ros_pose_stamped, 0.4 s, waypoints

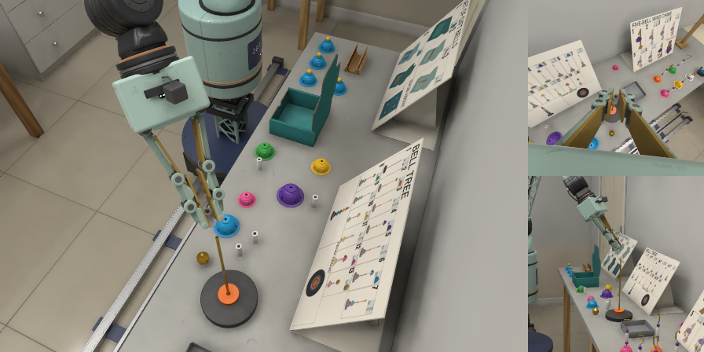R 446 -888 354, 48 -37 -79, -62 -79 -1, 14. Base. Camera 679 -1186 935, -24 55 -80, 92 39 -1
pose: {position: {x: 0.4456, y: -0.8882, z: 0.3542}, orientation: {x: 0.895, y: -0.309, z: 0.306, w: 0.101}}
gripper: {position: 0.0136}
base: {forward: 0.0000, left: 0.0000, turn_left: 0.000}

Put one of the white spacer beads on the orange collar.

pose: {position: {x: 0.4633, y: -0.9015, z: 0.3523}, orientation: {x: 0.892, y: -0.311, z: 0.310, w: 0.109}}
gripper: {position: 0.0005}
base: {forward: 0.0001, left: 0.0000, turn_left: 0.000}
